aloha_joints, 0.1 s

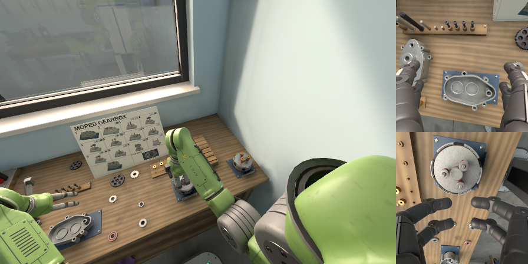R joints -13 -30 87 54 132 143 -48, 438 -76 133, -2 14 -99, -99 -14 1, 26, tips 18 -21 131, 18 21 131, -18 21 131, -18 -21 131. L joints 26 -27 80 64 146 112 -152, 512 393 165, 40 15 -91, 3 -99 -15, 126, tips 18 74 147, 18 -74 147, -18 -74 147, -18 74 147. Torso joints 785. Base. Camera 106 -32 773, 64 -28 -72, -41 -91 0
[0.448, -0.478, 1.394, 1.123, 2.543, 1.958, -2.652, 1.00, 0.018, 0.074, 0.147, 0.018, -0.074, 0.147, -0.018, -0.074, 0.147, -0.018, 0.074, 0.147, -0.230, -0.531, 1.525, 0.950, 2.310, 2.502, -0.838, 0.20, 0.018, -0.021, 0.131, 0.018, 0.021, 0.131, -0.018, 0.021, 0.131, -0.018, -0.021, 0.131, 0.785, 0.000, 0.000, 0.000]

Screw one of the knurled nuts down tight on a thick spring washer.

[0.448, -0.477, 1.394, 1.123, 2.543, 1.958, -2.652, 1.00, 0.018, 0.074, 0.147, 0.018, -0.074, 0.147, -0.018, -0.074, 0.147, -0.018, 0.074, 0.147, -0.230, -0.531, 1.525, 0.949, 2.310, 2.502, -0.838, 0.58, 0.018, -0.049, 0.146, 0.018, 0.053, 0.147, -0.018, 0.053, 0.147, -0.018, -0.053, 0.147, 0.785, 0.000, 0.000, 0.000]
